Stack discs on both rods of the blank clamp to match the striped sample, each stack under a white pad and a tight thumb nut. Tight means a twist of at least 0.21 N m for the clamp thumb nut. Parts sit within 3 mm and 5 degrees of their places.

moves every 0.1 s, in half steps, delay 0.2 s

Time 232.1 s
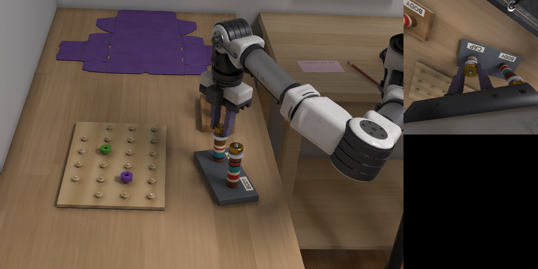C532 R517698568498600506564506423028e574660496

R500498500500616510500
R500500500500618508515
R500500500498618508510
R500500500498610508500
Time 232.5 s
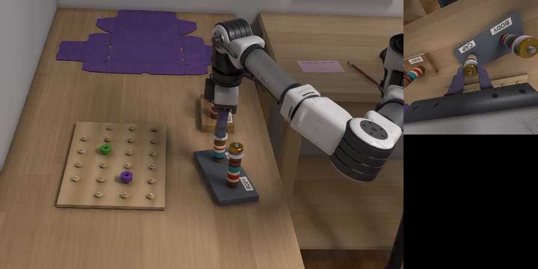C532 R517698568498600507478506403028e574662496

R500500500492572504500
R500500498486532498500e486470512
R500500500488506496500
hold
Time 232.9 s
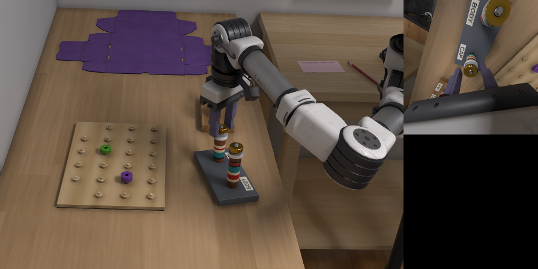C532 R517698568499600502432501427038e571663497

hold
hold
hold
hold
R500500500500454500500
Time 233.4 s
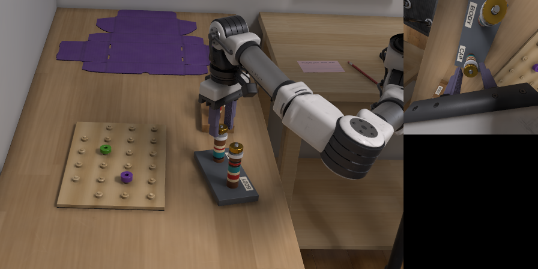C532 R517698568500600500432500427038e570661498

R500500500500408500500
R500498500500382500500e512464498
R500500500500380498500
R500500500500380498500
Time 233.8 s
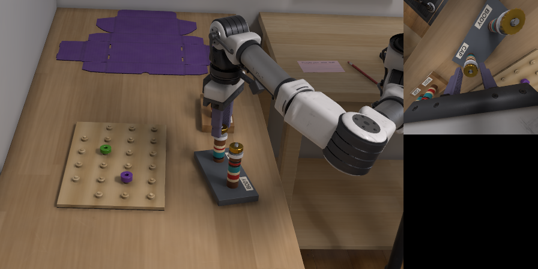C532 R517698568500600500475500403038e572657498

R500500500500380498500
R502500498500380500500
R500498498498378500500
R500498500500378498500
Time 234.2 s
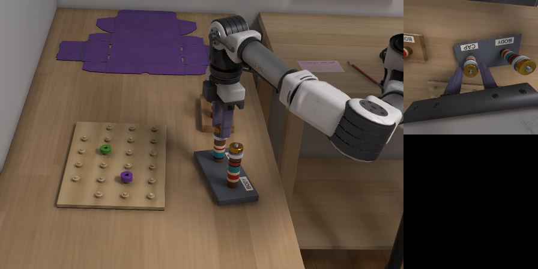C532 R517698568500600500554500416038e574650498

R500500502500380498500
R500500500500380500500
R500500500500380500500e510470506
R500498500500380500500e506486502
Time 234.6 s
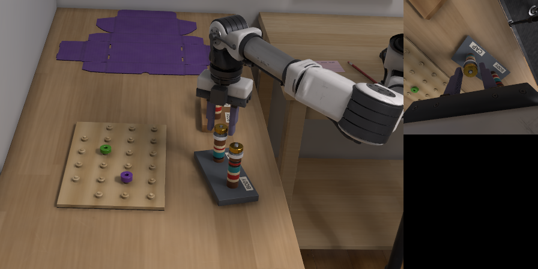C532 R517698568500600500599500484038e576642499

R500500500500380498500e500504498
R500500498500380498500e498508498
R500500500500380500500e500498502
R500498500498380500500e500500500
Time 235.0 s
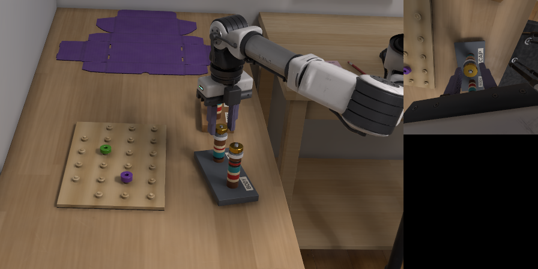C532 R517698568500600500579500562038e576641499

R500500500498380500500
R500500500500380500500e498504500
R500500500500380500500e500498500
R500500500500380498500e498506498
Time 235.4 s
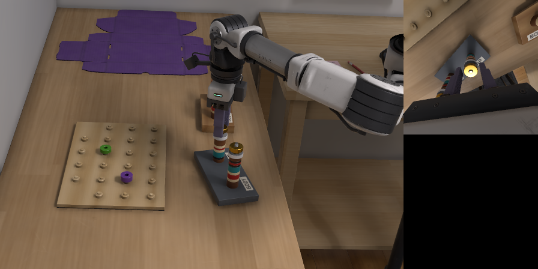C532 R517698568500600500518500598038e576640500

R500500500500378498500e500498502
R500500500500378500500e498510498
R500498500498380500500e498504500
R500498500498380498500e500494502
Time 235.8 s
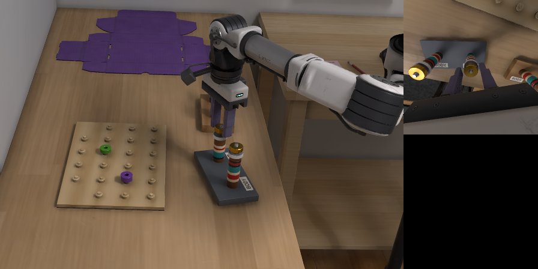C532 R517698568500600500431500573038e576641499

R500500500500380498480e500500500
R500500500500380500500
R500500500500388500500e508478504
R500498500498426500500
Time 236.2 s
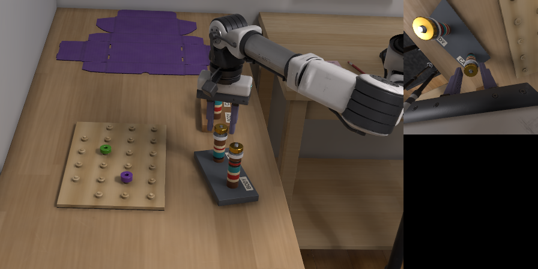C532 R517698568500600500400500509038e576640500

R500500500500476500500
R500500500500538500500
R500500500500584500500
R500500500500608500500
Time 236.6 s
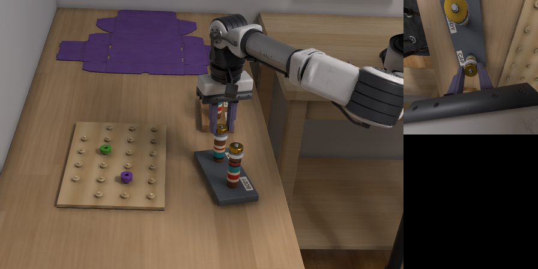C532 R517698568500600500403500476028e577638500

R500500500500612500500
R500500500502614500500e486548492
R500500500502614500500
R500500500502614502500
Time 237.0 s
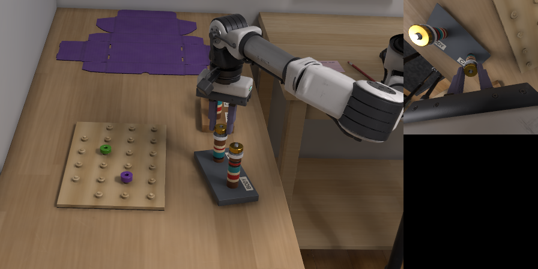C532 R517698568500600499408500540028e575643499

R500500500500612502500
R500500500500614502500
R500500500500614500500
R500500500502614500500e500506498
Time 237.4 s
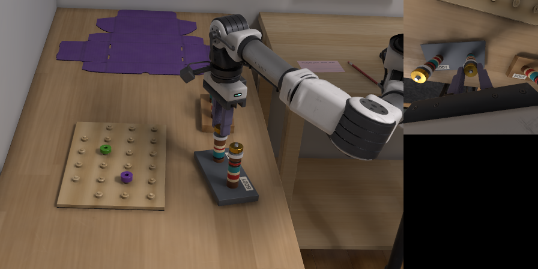C532 R517698568500600499463501593028e573651498

R500500500502612500500
R500500500500612502500
R500500500500614500500e502494500
R500500500500614500500
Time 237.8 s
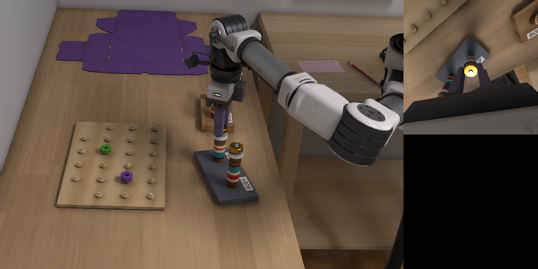C532 R517698568500600500548500588028e572655498

R500500498500614500500
R500500498502614500500e502502498
R500500498502614500500e506488498
R500500500500612502500
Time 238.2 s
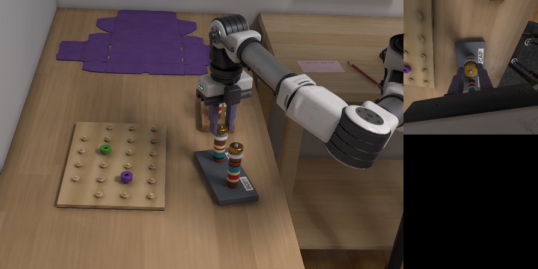C532 R517698568500600500593500537028e572655498

R500500498500612502500e502496500
R500500498500614502500e504490500
R500500498500614502500
R500500500500614500500e494516500
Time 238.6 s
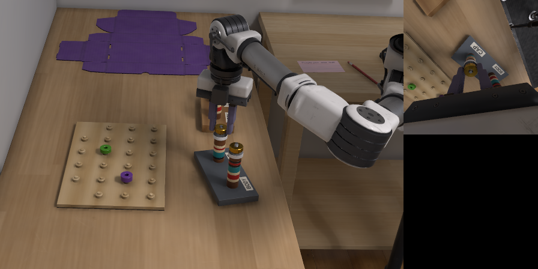C532 R517698568500600501588500452028e573654498

R500500500500614500500e498498502
R500500500500614502500
R500500500500614502500e500500500
R500500500500614500500e502490500
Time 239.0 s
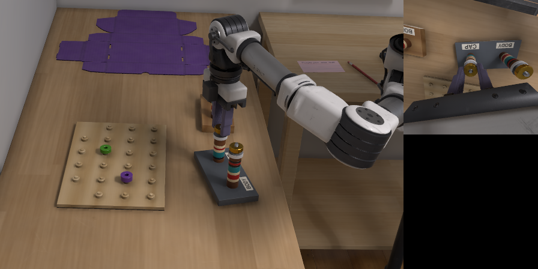C532 R517698568500600500538500407028e572655498

R500500500500612500514
R500500500500612500510
R500500500500606500500
R500500500500572502500
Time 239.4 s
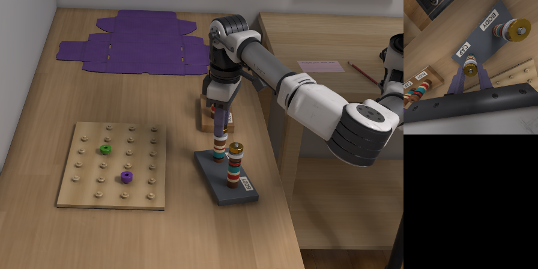C532 R517698568500600500453500412030e572656498

hold
hold
hold
hold
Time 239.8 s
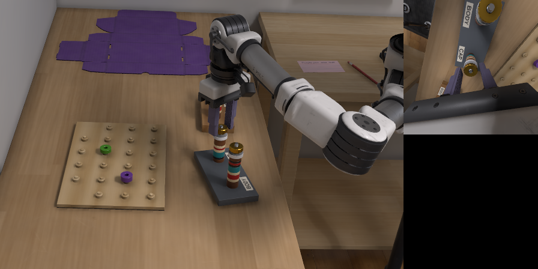C532 R517698568500600500428500431038e571659498

hold
R500500500500456498500
R500500500500414498500e510470498
R500500500500388500500
R500498500500386500500
R500500500500386500500
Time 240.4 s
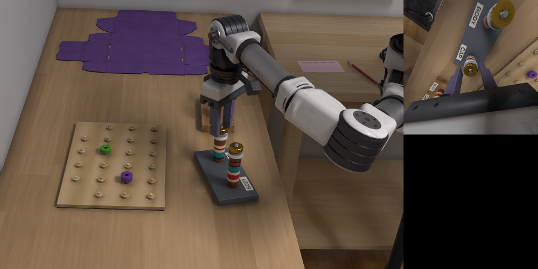C532 R517698568500600500458500409038e572654498

R500500498500386498500
R502500500500388500500
R500500500500388500500
R500500500500386500500
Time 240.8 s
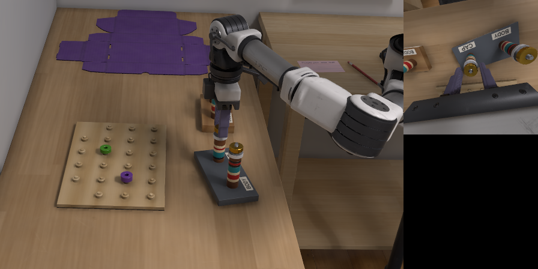C532 R517698568500600500535500406038e574647498

R500500500500386498500
R500500500500386498500e508478502
R500500500500388500500e504492500
R500500500500386500500e504494500
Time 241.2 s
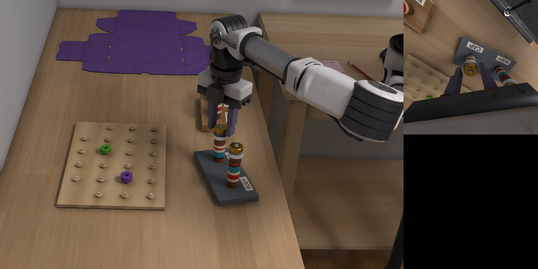C532 R517698568500600500586500449038e576642499

R500500500500386500500e500504498
R500500500500386500500
R500500500500388500500e498508498
R500500498500388498500e500502500
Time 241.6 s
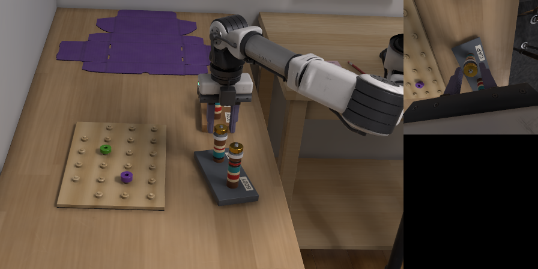C532 R517698568500600500594500534038e576640499

R500500500500386498500e500498502
R500500500498386500500e500496502
R500500500498386500500
R500500500500386500500e498508498
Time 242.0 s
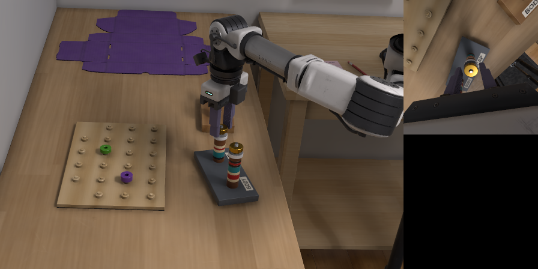C532 R517698568500600500543500590038e576640500

R500498500500386500500e500502498
R500500500500388500500e496510498
R500500500500388498500e500500500
R500500500500386498500e500498502
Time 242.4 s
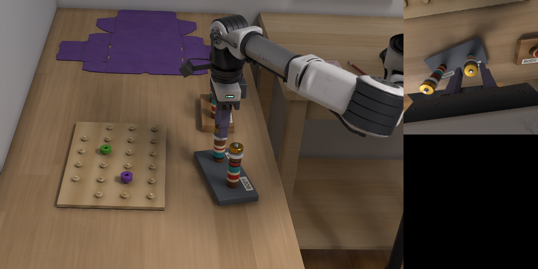C532 R517698568500600500476500597038e576641499

R500500500500386500500e498506500
R500500500498386500500
R500500500500386498480
R500500500500386498500e504482506
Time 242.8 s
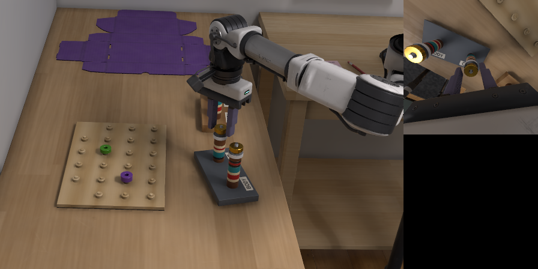C532 R517698568500600500410500544038e576641499

R500500500500394500500e500502500
R500500500500432500500
R500500500500478500500
R500500500500538500500
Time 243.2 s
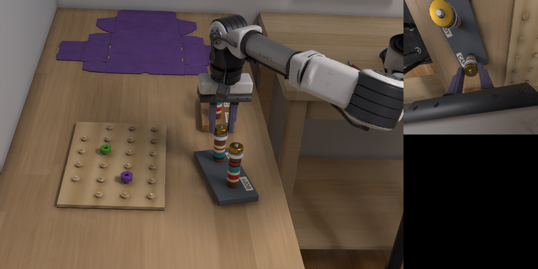C532 R517698568500600500404500471028e577638500

R500500500500584500500
R500500500500608500500e486542492
R500500500500612502500
R500500500500614502500e494526494
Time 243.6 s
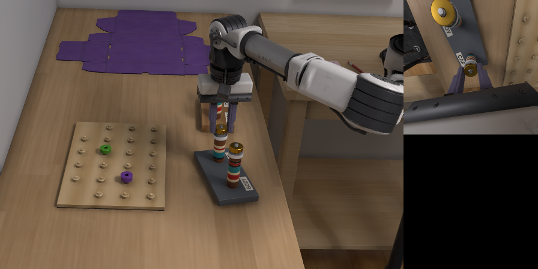C532 R517698568500600500400500493028e576641500

R500500500500614502500
R500500500500614500500
R500500500502614500500
R500500500502614500500
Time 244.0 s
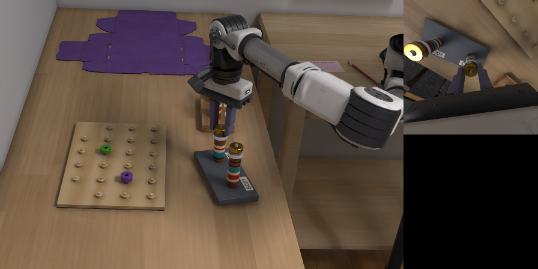C532 R517698568500600499431500572028e574648498

R500500500502612502500
R500500500502612502500
R500500500500614500500e496518498
R500500500500614500500e498506500
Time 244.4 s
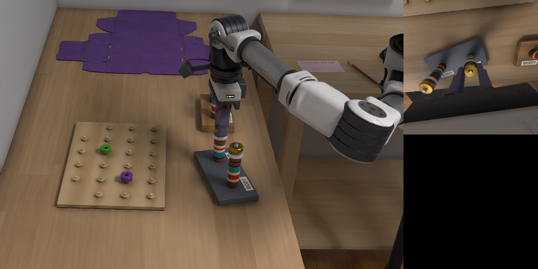C532 R517698568500600500501500600028e572655498

R500500500500614500500e504486500
R500500500500614500500
R500500500500614500500e500504498
R500500500502614500500e504494498
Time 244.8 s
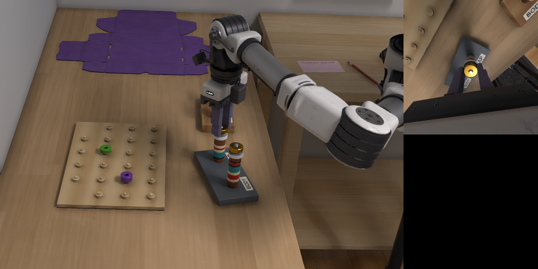C532 R517698568500600500564500577028e572655498

R500500500502612500500
R500500500500612502500
R500500500500614502500e502496500
R500500500500614502500
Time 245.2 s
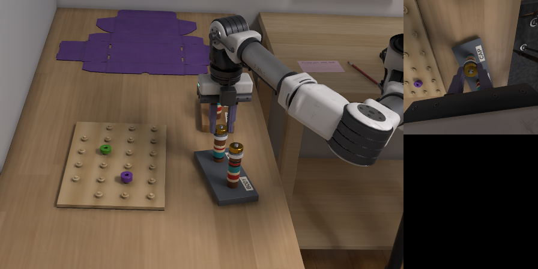C532 R517698568500600500600500509028e572654498

R500500500500614500500e500504498
R500500500500614500500e500498500
R500500500500614500500e504490498
R500500500500614500500
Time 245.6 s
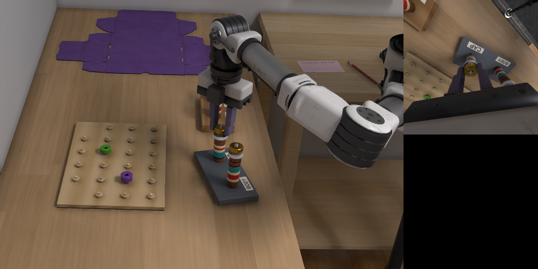C532 R517698568500600500577500436028e572656498

R500500500502614500500e500502500
R500500500502612500500e502494500
R500500500502612502515
R500500500500614502510
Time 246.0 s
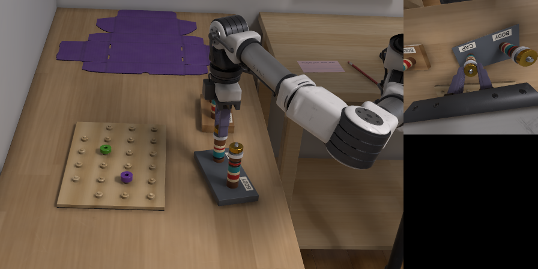C532 R517698568501600500500500400028e572654498

R500500500500608502500
R500500500500570500500
R500500500500530500500
hold
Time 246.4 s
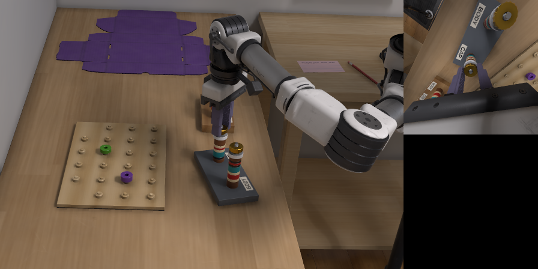C532 R517698568500600500432500427038e571659498

hold
hold
hold
R500500500500456500500
R500500500500412500500
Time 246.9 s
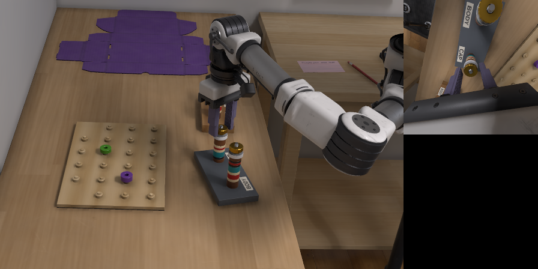C532 R517698568500600500428500431038e571659498

R500500500500388498500
R500500500500386498500
R500500500500386500500
R500500500500386500500e514462500
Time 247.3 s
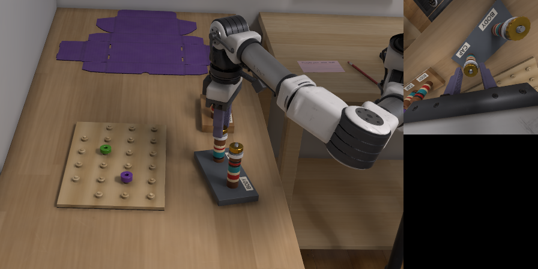C532 R517698568500600500477500403038e572656498

R500498500500388500500
R500498498500386498500
R500500500500386498500
R500500500500386500500
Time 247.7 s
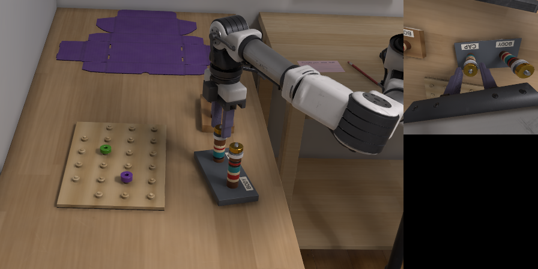C532 R517698568500600500560500420038e575647498

R500500500500388500500
R500500500500388500500e506486502
R500500500500386500500e502492502
R500500500500386500500e500504498
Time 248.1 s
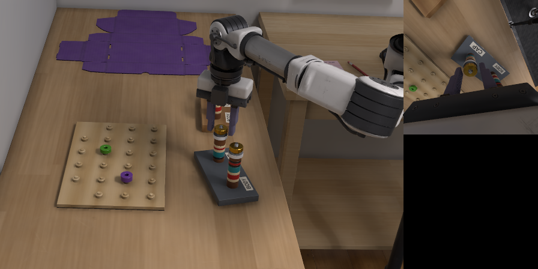C532 R517698568500600500597500476038e576641499

R500500500500386498500e500500500
R500500500500388498500e500500500
R500500500500386500500e498504500
R500500500498386500500
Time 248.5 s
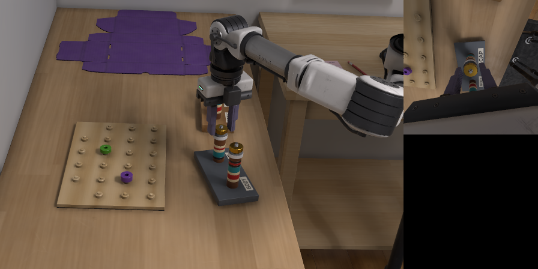C532 R517698568500600500580500560038e576640499

R500500500500386500500e498508498
R500500500500388500500e500502500
R500500500500388500500e502498500
R500500498498386498500e500496502
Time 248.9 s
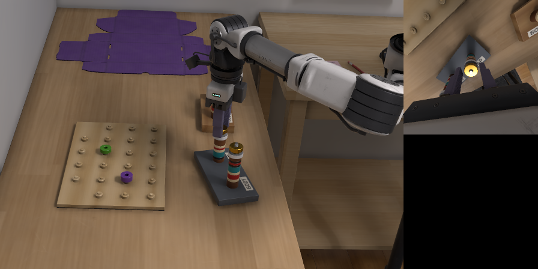C532 R517698568500600500515500599038e576641499

R500500500500386498500
R500500500500386500500e498508498
R500500500500386500500e500502500
R500500502500386500500e496510498
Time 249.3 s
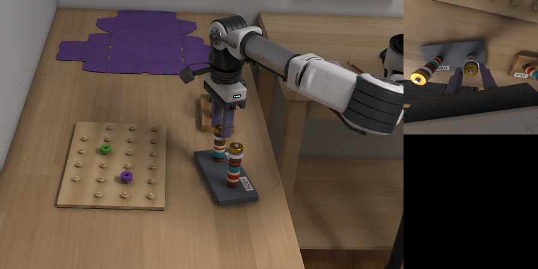C532 R517698568500600500449500586038e576640500

R500500500500386498500e498500502
R500500500500388498480
R500500498500388498500
R500500500498394500500e510462510
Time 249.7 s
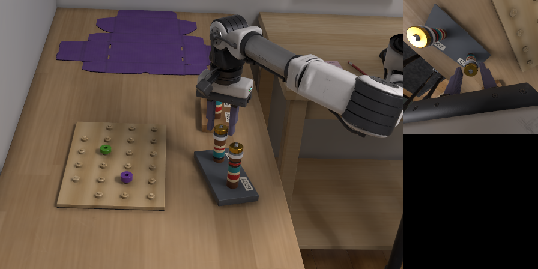C532 R517698568500600500403500525038e576641499

R502500500498430500500
R502500500500478500500
R500500500500538500500
R500500500500584500500
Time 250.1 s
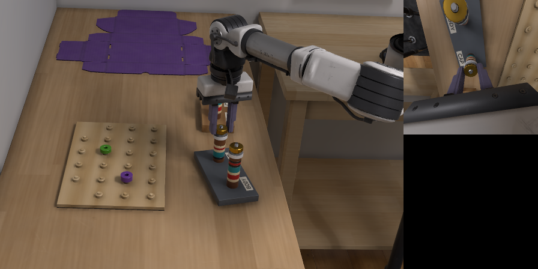C532 R517698568500600500406500467028e578635501

R500500500500608500500
R500500500502614500500
R500500500502614500500e488546490
R500500500500614500500
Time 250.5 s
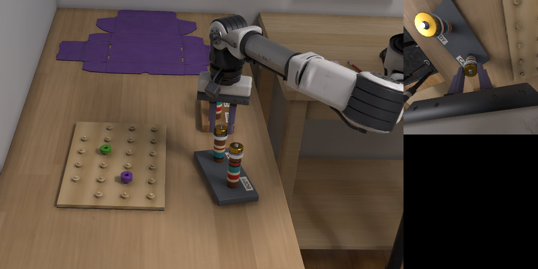C532 R517698568500600500405500531028e576641499

R500500500500614502500
R500500500500612502500
R502500500502612500500
R502500500502614500500
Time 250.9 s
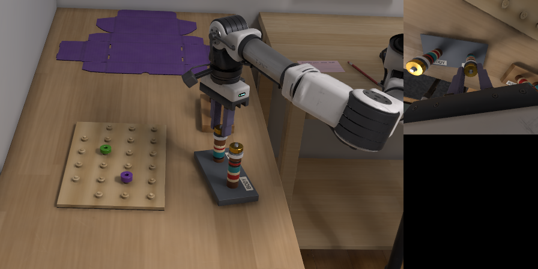C532 R517698568500600499446500584028e574647498

R502500500502614500500e490540498
R502500500500614500500e496518498
R502500500500614500500e500500500
R500500500500614500500
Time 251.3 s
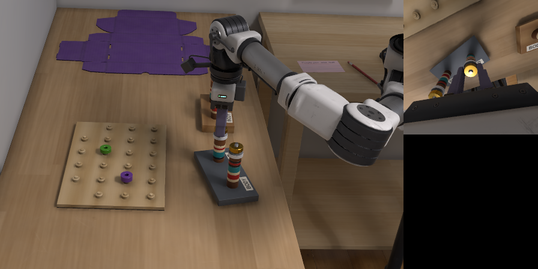C532 R517698568500600500530500595028e572655498

R500500500500612500500e498510498
R500500498502612500500e504496498
R500500498502614500500
R500500498500614500500
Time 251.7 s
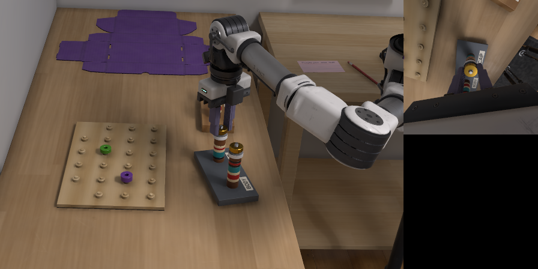C532 R517698568500600500588500547028e572655498

R500500498500614502500e502496500
R500500500500614502500e504488500
R500500500500614502500
R500500498500612500500e502492500
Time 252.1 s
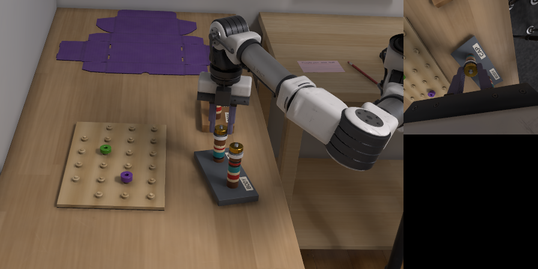C532 R517699568500600500596500470028e572655498

R500500498500612500500
R500500498500614502500e498502502
R500500500500614502500e500500500
R500500500500614502500e504488500
